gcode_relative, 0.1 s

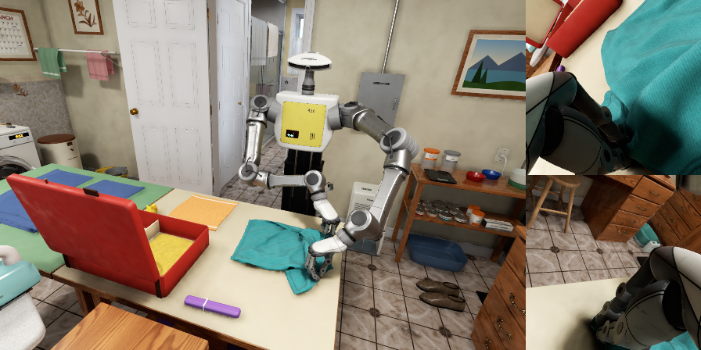R 527 218 840, 1 1 -100, 72 69 2, 0, tips 17 41 136, 25 54 136, 8 54 137, -11 47 60. L 759 204 840, 19 -3 -98, -28 96 -8, 0, tips 17 -39 135, 27 -55 136, 7 -56 136, -11 -51 131. Base. Camera 1495 225 1497, -88 -27 -40, -31 95 4

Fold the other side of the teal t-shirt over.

T1 G91 G1 X0.0 Y0.0 Z2.1
T2 G91 G1 X0.2 Y0.0 Z1.9
